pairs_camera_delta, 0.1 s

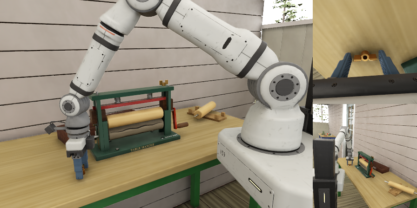R -243 216 707, 2 97 24, -7 -23 97, 56. Base. Camera 390, -2 -97 -24

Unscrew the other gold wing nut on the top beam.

position x=+0 y=-26 z=-6 | base forward=+0 left=+0 turn_left=+0.0
